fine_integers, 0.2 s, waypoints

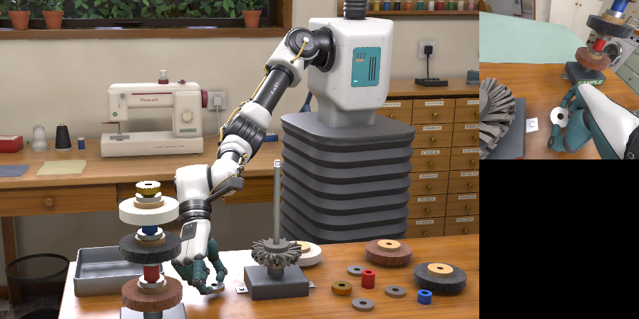R 565 -588 8, 27 31 -91, 76 -65 0, 21, tips 17 22 107, 17 70 108, 6 45 62, -10 42 56, -22 42 51. Base. Camera 1610 -899 551, -92 31 -25, 32 95 0
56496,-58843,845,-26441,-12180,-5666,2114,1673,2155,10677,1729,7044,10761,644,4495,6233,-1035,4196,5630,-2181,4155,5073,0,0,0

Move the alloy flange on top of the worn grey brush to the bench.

56558,-58826,-84,-26452,-12185,-5668,582,1727,3388,10232,1932,5719,10229,644,4497,6225,-1056,4217,5610,-2142,4154,5063,6,-7,3
